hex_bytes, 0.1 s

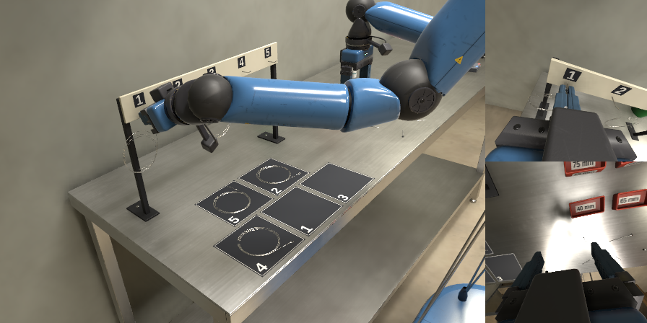R 295 421 1118, 0 100 0, 67 0 74, 94. L -213 310 756, -66 37 66, 66 -14 74, 5. Base. Camera 553, -4 49 87, 100 7 0

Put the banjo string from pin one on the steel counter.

8008008008008008000007FC8037E3800800800EDC800800800
